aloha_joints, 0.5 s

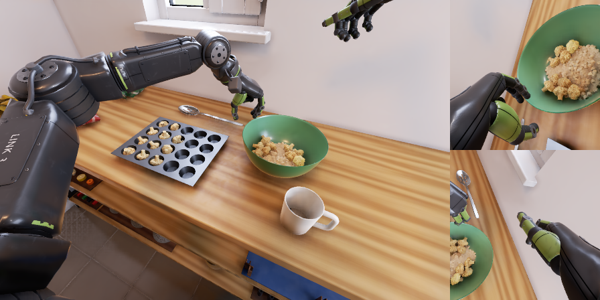R joints 121 18 -88 40 103 -83 -3, 622 -137 334, 0 -1 -100, 87 49 -1, 0, tips 64 96 80, 23 81 105, 5 84 111, -13 78 105, -32 69 91. L joints 107 31 -96 79 99 -58 -11, 598 89 137, 15 11 -98, -56 83 1, 45, tips 15 -17 124, 24 -77 125, 7 -77 125, -10 -40 66, -21 -39 60. Torso joints 282. Base. Head 15 42. Camera 104 21 437, 72 19 -67, 26 -97 0
[1.864, 0.543, -1.667, 1.384, 1.727, -1.011, -0.185, 0.47, 0.015, -0.017, 0.124, 0.024, -0.077, 0.125, 0.007, -0.077, 0.125, -0.010, -0.040, 0.066, -0.021, -0.039, 0.060, 2.119, 0.306, -1.532, 0.705, 1.804, -1.456, -0.047, 0.00, 0.064, 0.096, 0.080, 0.023, 0.081, 0.105, 0.005, 0.084, 0.111, -0.013, 0.078, 0.105, -0.032, 0.069, 0.091, 0.282, 0.000, 0.000, 0.000, 0.261, 0.734]

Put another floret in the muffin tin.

[1.757, 0.361, -1.677, 1.285, 1.642, -0.919, -0.254, 0.47, 0.015, -0.017, 0.124, 0.024, -0.077, 0.125, 0.007, -0.077, 0.125, -0.010, -0.040, 0.066, -0.021, -0.039, 0.059, 2.120, 0.306, -1.532, 0.706, 1.804, -1.457, -0.046, 0.00, 0.064, 0.095, 0.079, 0.023, 0.081, 0.105, 0.005, 0.084, 0.111, -0.013, 0.079, 0.105, -0.032, 0.069, 0.091, 0.282, 0.000, 0.000, 0.000, 0.259, 0.734]
